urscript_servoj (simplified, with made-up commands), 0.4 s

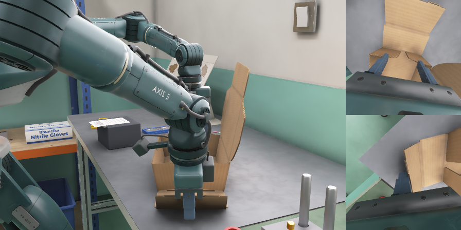R joints 94 46 -120 101 95 -51 52, 451 -188 25, 2 22 -97, 2 97 22, 0. L joints 93 41 -107 99 90 -74 -34, 467 184 86, 1 -1 -100, 100 -3 1, 77. Torso joints 339. Base. Camera 429 -824 358, -1 97 -22, 100 1 -1
right: servoj([1.6326, 0.7966, -2.1011, 1.7571, 1.6604, -0.8943, 0.9078])
right: rq_move(255)
left: servoj([1.6195, 0.7238, -1.8628, 1.7331, 1.5642, -1.2991, -0.5978])
left: rq_move(76)
set_torso([0.339])
set_base([0.000, 0.000, 0.0000])

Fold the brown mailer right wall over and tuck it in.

right: servoj([1.6866, 0.7620, -2.0862, 1.8353, 1.6118, -0.8479, 1.0530])
left: servoj([1.6011, 0.7271, -1.8788, 1.7469, 1.5398, -1.2768, -0.5804])
left: rq_move(73)
set_torso([0.338])
set_base([0.000, 0.000, 0.0009])
